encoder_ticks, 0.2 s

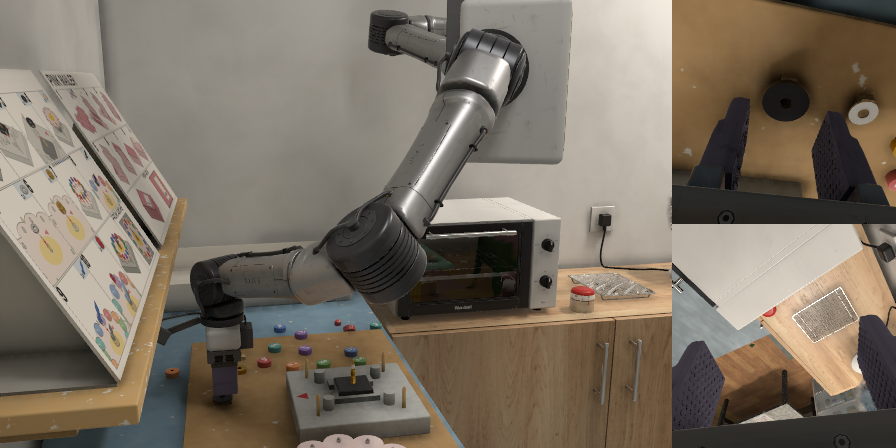R joints 108 31 72 121 72 89 26, 48 -622 488, 0 0 -100, 0 -100 0, 94. L joints 21 51 -45 93 52 -76 55, 434 378 55, 0 0 -100, 43 -90 0, 46. Torso joints 493. Base. Camera -22 1325 542, 26 -94 -21, -96 -27 -1
3278,2401,2866,3420,2872,3064,2344,94,2284,2628,1536,3103,2638,1178,2676,46,493,0,0,2048

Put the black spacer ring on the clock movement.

3279,2401,2866,3420,2872,3064,2344,94,2287,2617,1534,3080,2634,1188,2665,46,493,0,0,2048
